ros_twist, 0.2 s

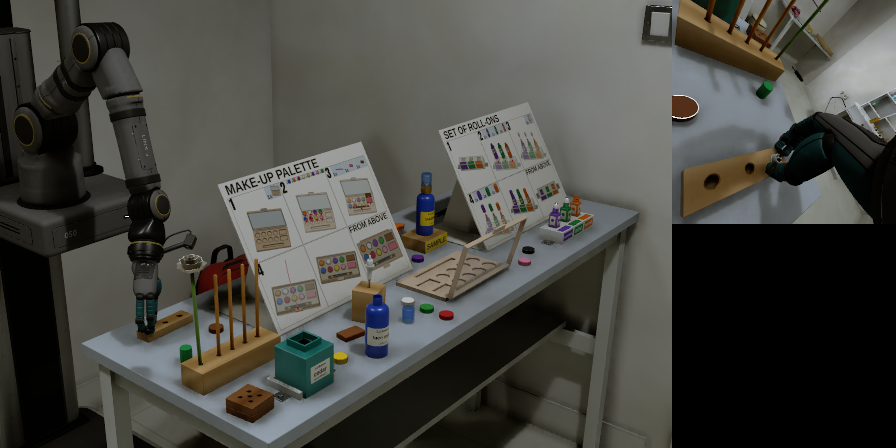R 461 -77 28, 0 0 -100, 63 -78 0, 20, tips 13 23 104, 18 55 105, 4 56 105. Base. Camera 1623 -951 739, -60 72 -34, 77 64 0

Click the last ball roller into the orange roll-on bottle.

twist: {linear: {x: 0.000, y: 0.000, z: 0.000}, angular: {x: 0.00, y: 0.00, z: 0.00}}
gripper: {position: 0.011}
thumb: {thumb_x: 0.000, thumb_y: 0.010, thumb_z: 0.000}
index: {index_x: 0.000, index_y: -0.010, index_z: 0.000}
middle: {middle_x: 0.000, middle_y: -0.010, middle_z: 0.000}
cmd_vel: {linear: {x: 0.000, y: 0.000}, angular: {z: 0.00}}
